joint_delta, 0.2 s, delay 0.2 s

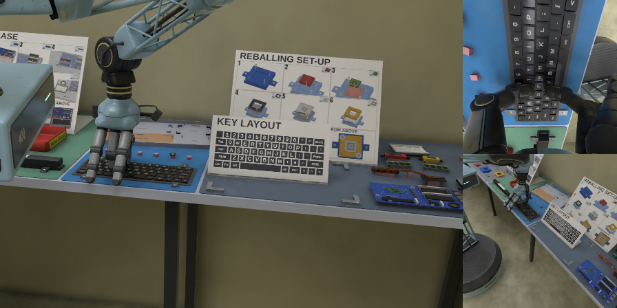R joints -15 74 62 123 91 -59 57, 281 462 12, 0 -4 -100, -26 -97 4, 16, tips 0 -21 158, 30 124 157, 0 18 160, -30 125 157. Torso joints 537. Camera 330 -729 501, 18 92 -35, 98 -17 6

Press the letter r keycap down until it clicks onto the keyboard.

R497504495496497501500499t500500500i500500500m500500500r500500500
